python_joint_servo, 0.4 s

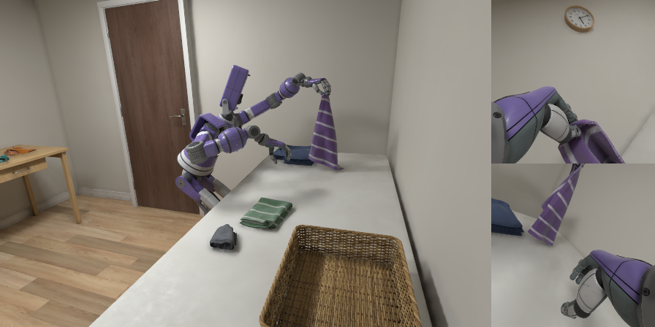R joints 92 77 -45 121 80 -54 13, 527 -240 937, 22 13 -97, 83 49 26, 46, tips 14 16 125, 21 78 125, 4 78 125, -13 78 122. L joints 152 39 -82 76 80 -45 23, 705 126 1239, 59 -26 -77, -70 31 -64, 1, tips 16 -37 125, 21 -52 126, 6 -54 126, -13 -48 122. Torso joints 289. Base. Camera 913 -1701 1393, -36 89 -30, 93 36 -5
right.servo_j([1.610, 1.343, -0.781, 2.112, 1.400, -0.940, 0.226])
right.gripper.move(0.046)
right.move_thumb(0.014, 0.016, 0.125)
right.move_index(0.021, 0.078, 0.125)
right.move_middle(0.004, 0.078, 0.125)
right.move_ring(-0.013, 0.078, 0.122)
left.servo_j([2.653, 0.684, -1.436, 1.318, 1.405, -0.791, 0.397])
left.gripper.move(0.001)
left.move_thumb(0.016, -0.037, 0.125)
left.move_index(0.021, -0.052, 0.126)
left.move_middle(0.006, -0.054, 0.126)
left.move_ring(-0.013, -0.048, 0.122)
torso.move(0.289)
base.move(0.000, 0.000, 0.000)

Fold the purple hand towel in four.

right.servo_j([1.612, 1.343, -0.780, 2.113, 1.402, -0.942, 0.226])
right.gripper.move(0.047)
right.move_thumb(0.015, 0.016, 0.125)
right.move_ring(-0.013, 0.079, 0.122)
left.servo_j([2.696, 0.620, -1.336, 1.353, 1.289, -0.799, 0.520])
left.gripper.move(0.000)
left.move_thumb(0.021, -0.078, 0.102)
left.move_index(0.019, -0.027, 0.113)
left.move_middle(0.005, -0.039, 0.118)
torso.move(0.288)
